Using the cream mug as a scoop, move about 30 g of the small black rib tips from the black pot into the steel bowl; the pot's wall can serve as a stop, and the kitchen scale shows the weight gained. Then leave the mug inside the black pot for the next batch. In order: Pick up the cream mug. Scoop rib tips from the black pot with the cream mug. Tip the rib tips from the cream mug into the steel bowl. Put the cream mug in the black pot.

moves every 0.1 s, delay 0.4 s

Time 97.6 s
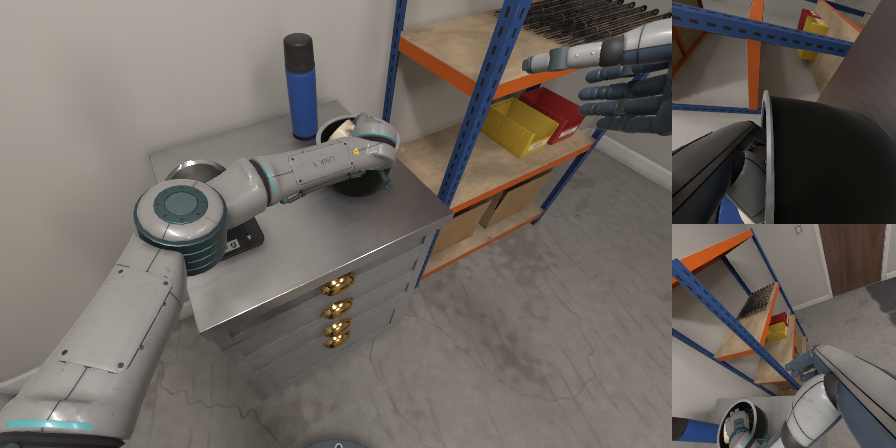C551 R558539334448548570585536538093t515490622i521603619m504605623r487605619l472601598e621556251 L513623413453574548441515421071t511495623i521408622m504410623r487409619l472412605e456574314

L503509498492500485500
L502508498492500485500l500497499
L501506499492501485500e489509501
L501504500492500485500
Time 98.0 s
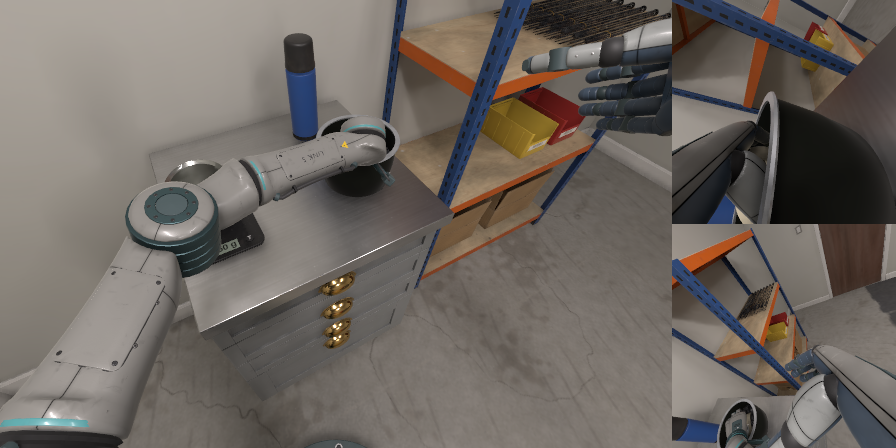C551 R558539334448548570585536539093t515490622i521603619m504605623r487605619l472601598e621556251 L514626413468586540444517419071t510495623i520408622m503410623r487409619l472412604e453575314

L500503500493500485500
L499501501493500485500i499529500l500499500
L498499501493499485500
L497496502493499485500
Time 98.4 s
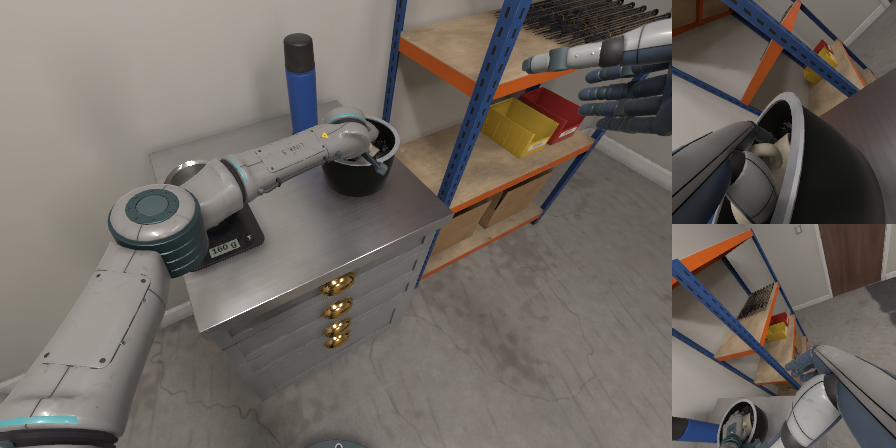C551 R558539334448548570585536539093t515490622i521603619m504605623r487605619l472601598e621556251 L515626412487594531447520417070t507494622i521408622m503410623r487408619l472407603e448577314

L497493502494499486500
L497490502495499487500l500502501
L496486502496499489500
L495482502497499490500e493502500
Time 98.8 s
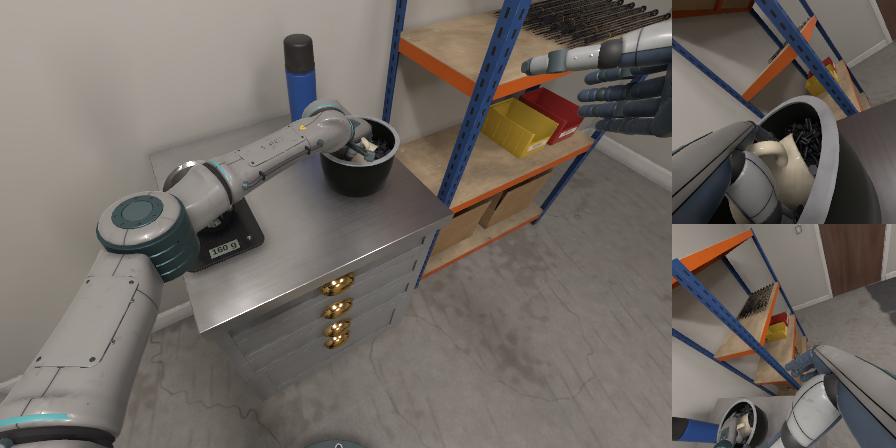C551 R558540334448548570585536538093t515490622i521603619m504605623r487605619l472601598e621556251 L515625412507597521452522415070t507494623i522409622m503411623r487409619l472406602e444579314

L494479502497498490500t508448483r501507500l500502501e493503500
L493477503496498488500e493500499
L493475503495498487500e494499498
L493475503495498487500l500502501e495497499
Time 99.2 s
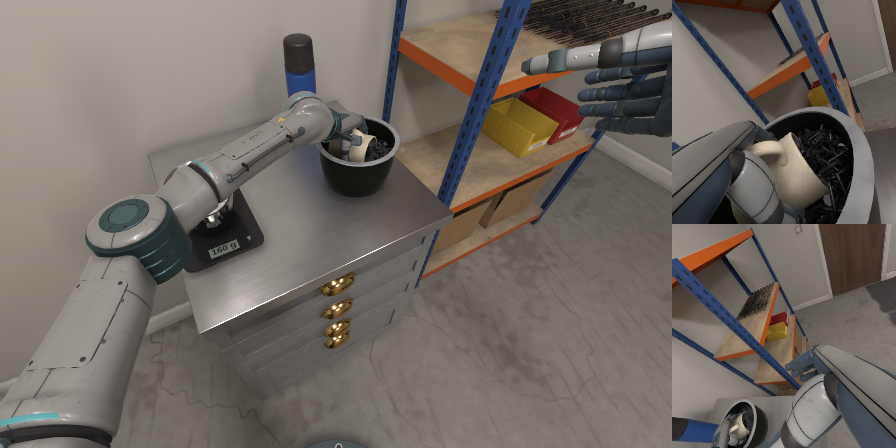C551 R558540334448548570585536538093t515490622i521603619m504605623r487605619l472601598e621556250 L514621412524596514458524413070t511495623i521409622m504412623r487411619l472407603e441580313

L493475503494497486500e495499498
L493475503494497485500e496498500
L493476502494498485500l500502501e497499500
L494479502495498488500
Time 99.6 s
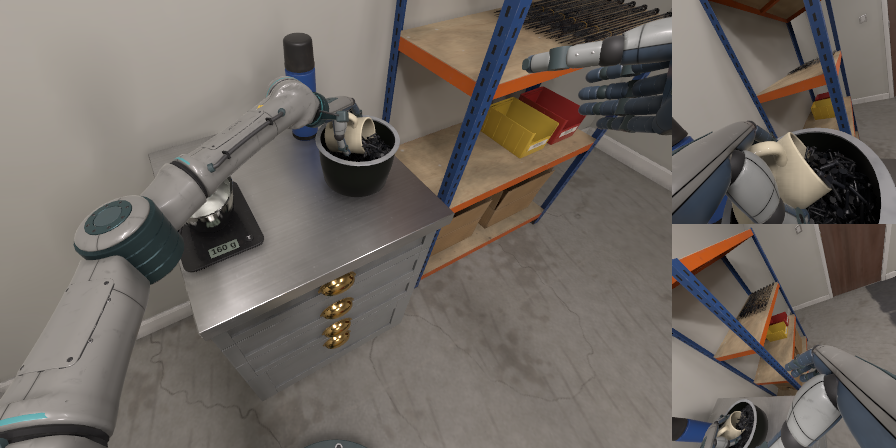C551 R558539334448548570585536538093t515490622i521603619m504605623r487605619l472601598e621555251 L512611413540591509464525410070t513496623i521409622m504412623r487411619l472409604e438580313

L496484501496499491500
L498490501498499495500
Ll500502501
L500499500500500500500
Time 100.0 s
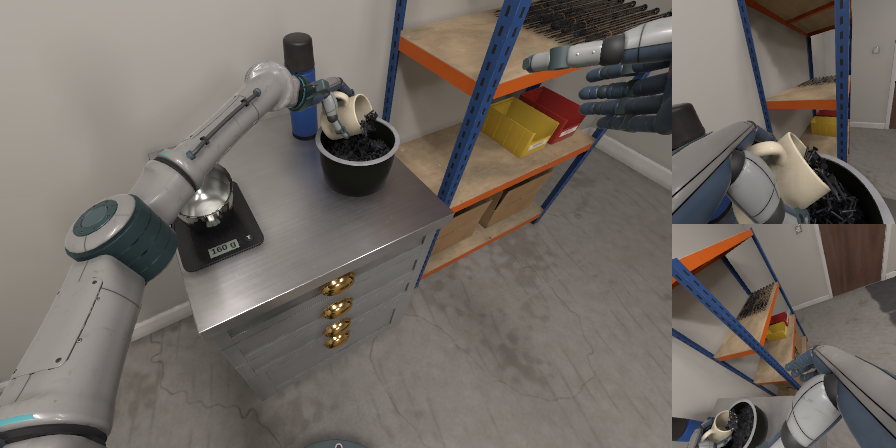C551 R558539334448548570585536538093t515490622i521603619m504605623r487605619l472601598e621555251 L509600415560580503473524407070t513496623i521409622m504412623r487411619l472411604e436579313

hold
hold
hold
hold
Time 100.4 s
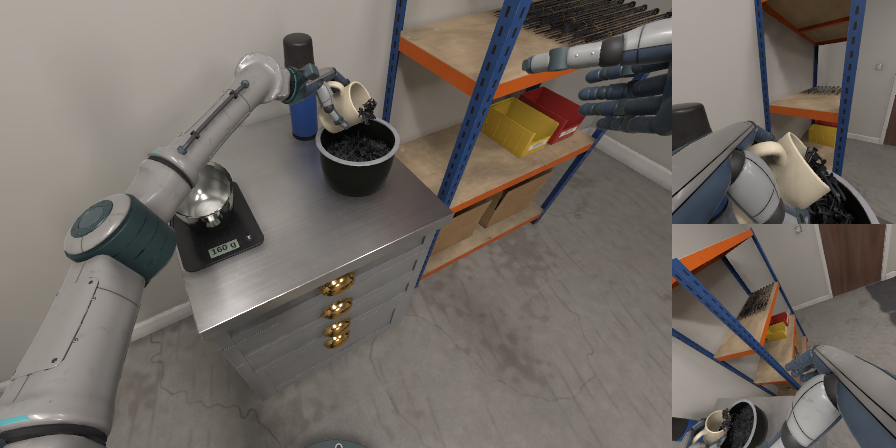C551 R558539334448548570585536538093t515490622i521603619m504605623r487605619l472601598e621556251 L508596415566575501477522405070t513496623i521409622m504412623r487411619l472412605e436579313

hold
L488498494500499500500
L476498488500497500500
L465498484500496500500
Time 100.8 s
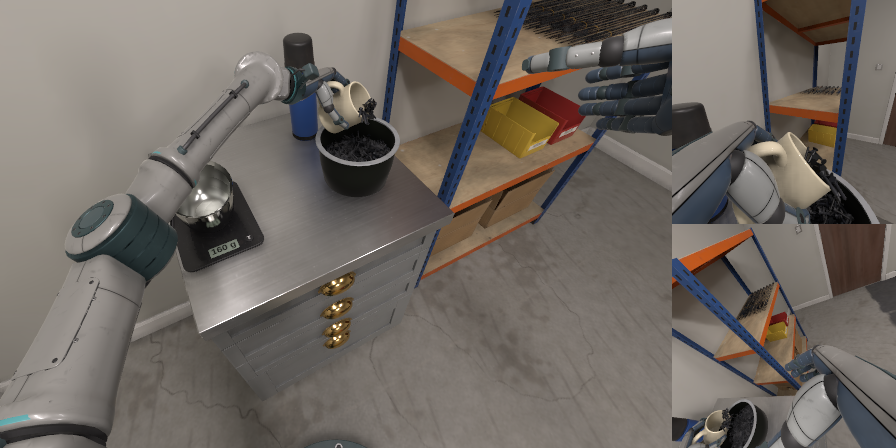C551 R558539334448548570585536538093t515490622i521603619m504605623r487605619l472601598e621556251 L508596415567575501477522405070t513496623i521409622m504413623r487412619l472413605e436579313

L460497481499496499500e455503483
L456497480499496499500e455506478
L457498479499496500500
L456497479499495500500
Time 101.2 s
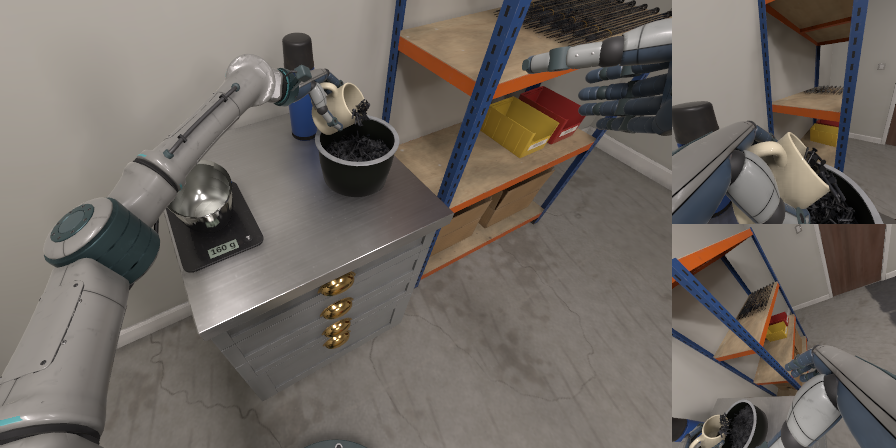C551 R558539334448548570585536538093t515490622i521603619m504605623r487605619l472601598e621556250 L503596413566575503479522405070t513496623i521409622m504413623r487412619l472413605e428579311

L454497478499495500500t504447483i500528500
L454497478499496500500e467499471
L455496479499496499500e471502470
L454497479499495499500
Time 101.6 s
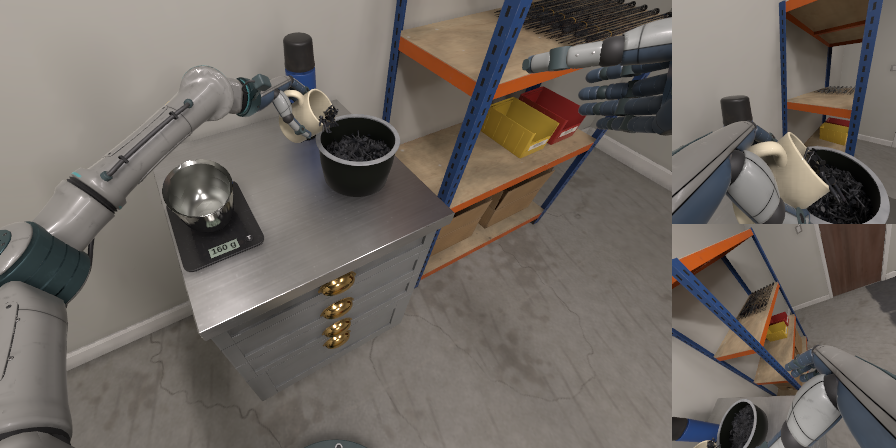C551 R558539334448548570585536539093t515490622i521603619m504605623r487605619l472601598e621555250 L485595405567574506485522403070t513496623i520409622m504413623r487412619l472413605e409580302

L454497479499495500500
L454497478499496500500
L455497479499496500500
L454497479499495500500
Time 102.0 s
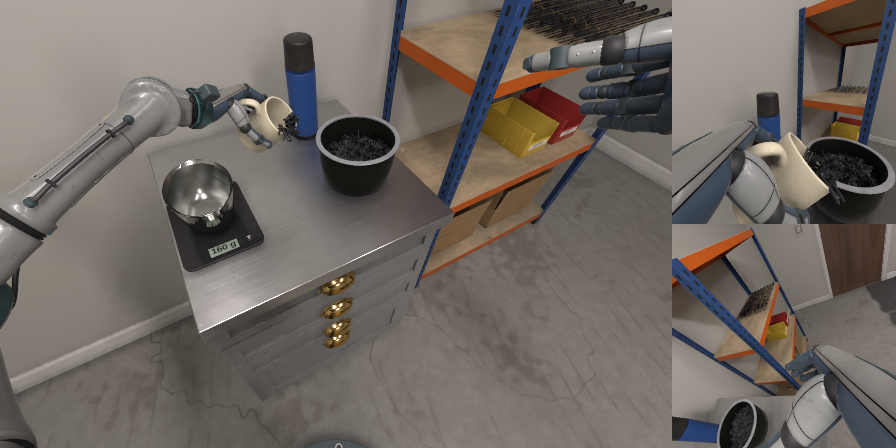C551 R558539334448548570585536539093t515490622i521603619m504605623r487605619l472601598e621555251 L466594396567574511493521402070t512496623i521409622m504413623r488412619l472413605e394580289

L455497479499495500500
L456497479499495500500
L458498480499496501500
L465500482500497504500
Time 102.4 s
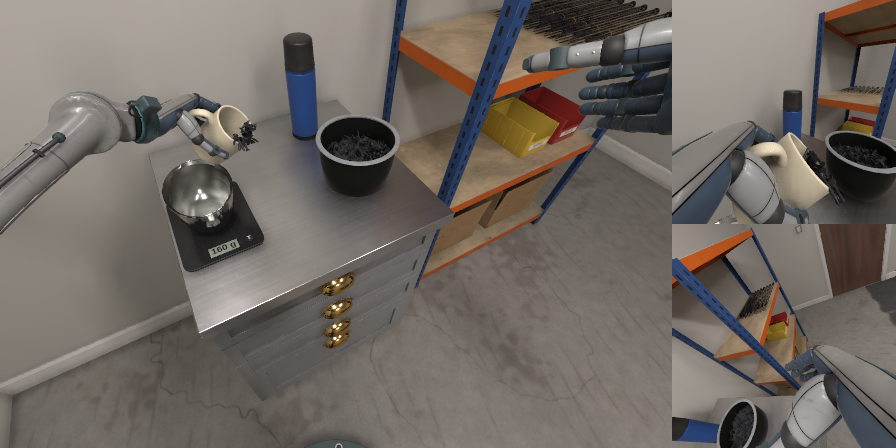C551 R558539334448548570585536539093t515490622i521603619m504605623r487605619l472601598e621555251 L445593387566574515500520402070t512496623i521409622m504413623r488412619l472412605e384578275

L473502486500497508500
L484506491500498514500
L493509495500499519500
L502510498501499523500
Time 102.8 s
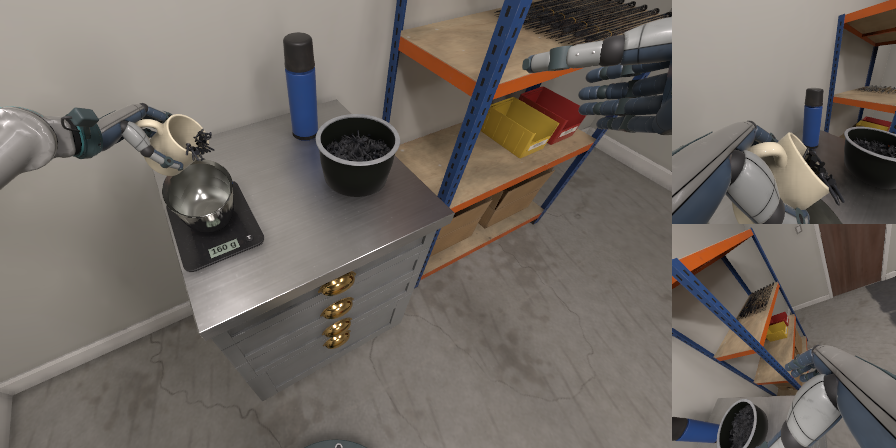C551 R558539334448548570585536539093t515490622i521603619m504605623r487605619l472601598e621555251 L426592378564574519508519402070t512496623i521409622m504413623r488412619l472412605e378575261

L506509499501500524500
L508507499501500524500t506447483r500506500l501501500
L508504500501500522500
L507502500501500519500
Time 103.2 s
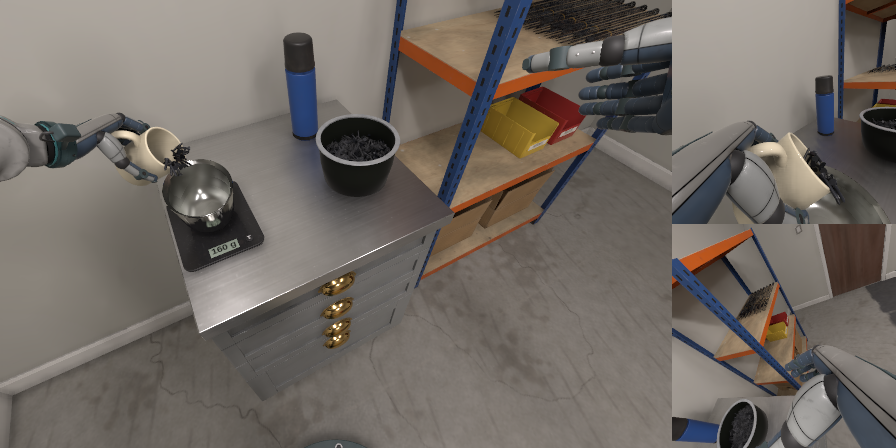C551 R558539334448548570585536538093t515490622i521603619m504605623r487605619l472601598e621555251 L417596374548585522507521402070t512496623i521409622m504413623r488412619l472412605e377574255

Re500500500 L506501500500500515500e502504509
L503500499500500508500
L501500499
hold
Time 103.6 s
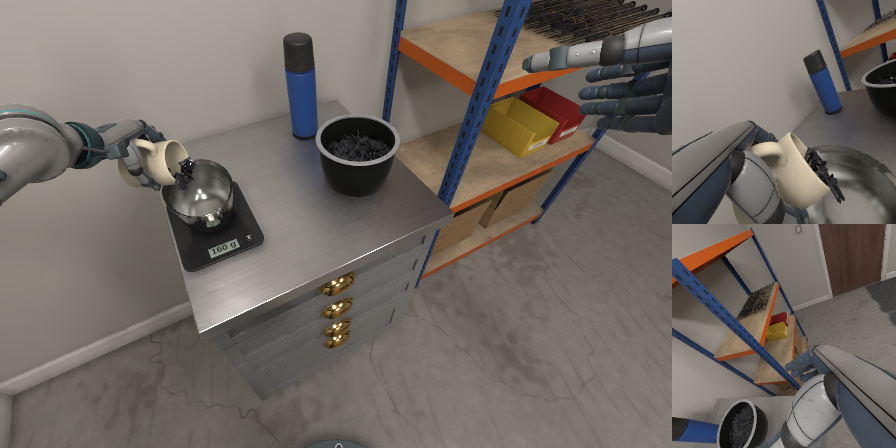C551 R558539334448548570585536538093t515490622i521603619m504605623r487605619l472601598e621555251 L419600373516596524500524403070t513496623i521409622m504413623r487412619l473412605e378574258

hold
hold
hold
hold
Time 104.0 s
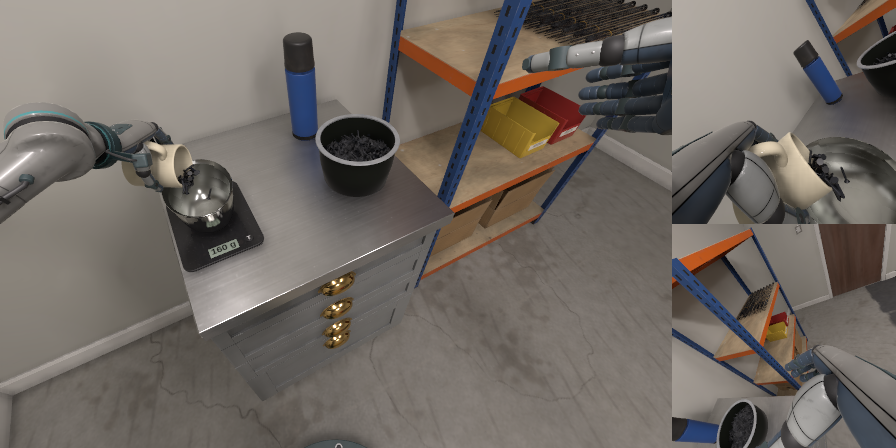C551 R558539334448548570585536538093t515490622i521603619m504605623r487605619l472601598e621555251 L420601373503597524496524403070t513496623i521409622m504413623r487412619l473412605e378575261

hold
Ll499501500
hold
L501499500500500501500
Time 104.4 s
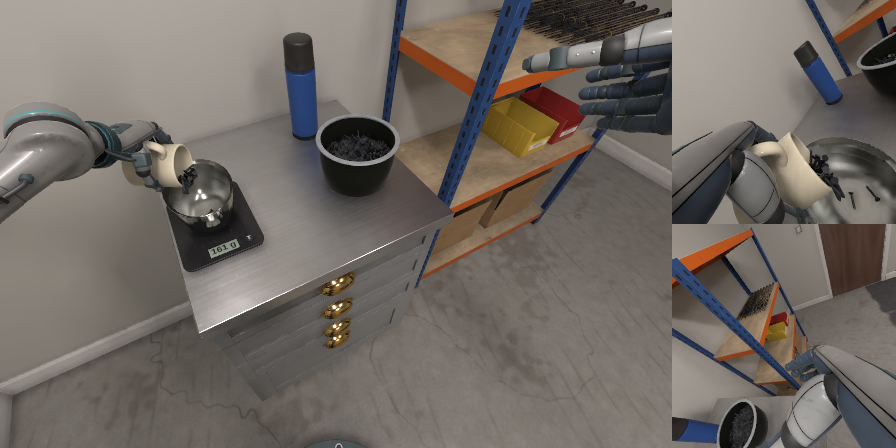C551 R558539334448548570585536538093t515490622i521603619m504605623r487605619l472601598e621555251 L420600373503597524496524403070t513496623i521409622m504413623r487412619l473412605e378575261

L503500500500500505500
L505502499501500510500
L507503499501500514500
L509504499500500515500
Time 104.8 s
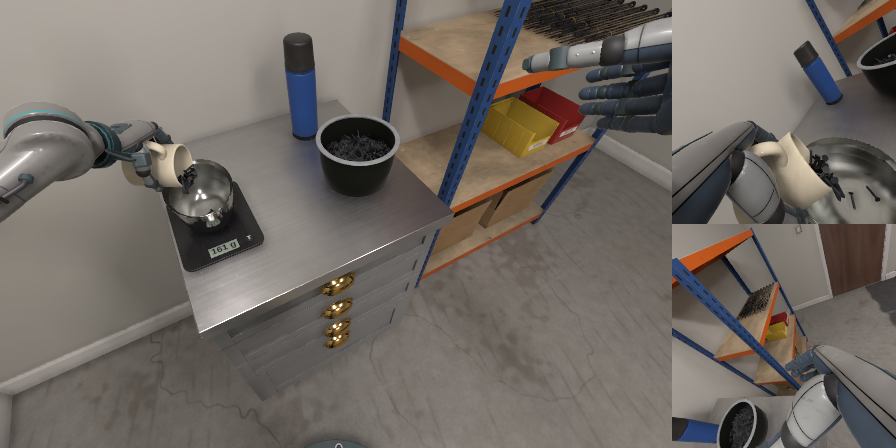C551 R558539334448548570585536538093t515490622i521603619m504605623r487605619l472601598e621555251 L420600373503597524496524403070t513496623i521409622m504413623r487412619l473412605e378575261

L509504499500500517500
L509504500501500517500
L509503500501500517500
L509503499500500516500
